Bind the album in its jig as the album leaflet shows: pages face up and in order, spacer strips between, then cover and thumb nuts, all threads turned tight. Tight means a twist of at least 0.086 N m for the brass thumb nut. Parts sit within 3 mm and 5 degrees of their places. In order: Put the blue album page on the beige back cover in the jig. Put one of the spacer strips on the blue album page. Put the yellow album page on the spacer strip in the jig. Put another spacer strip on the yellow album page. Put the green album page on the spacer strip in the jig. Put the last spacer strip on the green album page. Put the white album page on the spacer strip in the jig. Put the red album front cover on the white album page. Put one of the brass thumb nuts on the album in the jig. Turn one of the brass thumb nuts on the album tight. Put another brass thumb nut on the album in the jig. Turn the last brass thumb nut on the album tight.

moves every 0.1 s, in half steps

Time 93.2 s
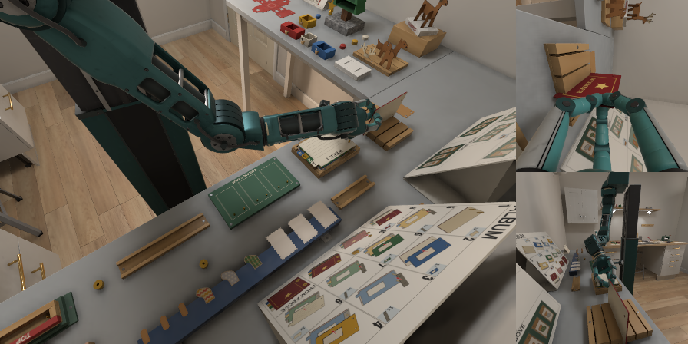C555 R585625389580526554547416472000t500494651i505503651m491505652e482592344

R489482492t500527480
R482468486
R477452485
R473428482
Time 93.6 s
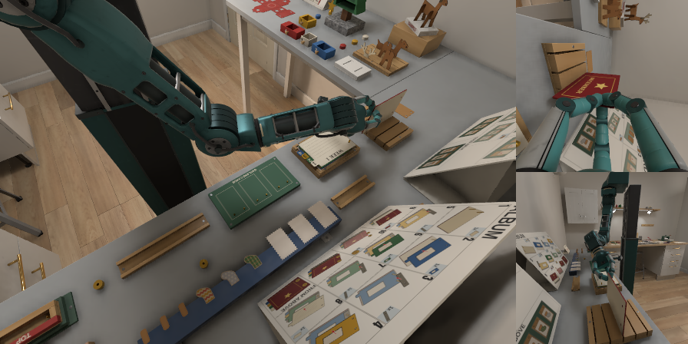C555 R582619387580526554547416472000t500494651i505503651m491505652e479594342

R473408482503500501500
R472404480506500504500
R471418477512500507500
R466460472527498518500
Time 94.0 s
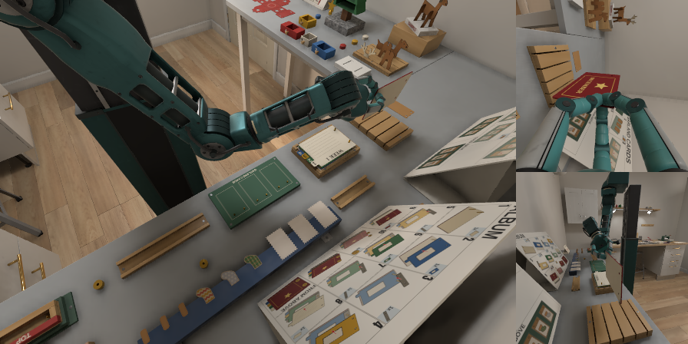C555 R576603383579527555548418470000t500494651i505503651m491505652e477595340

R464502467540498532500
R461524461548500539500
R459528462550502538500
R457528463550502538500
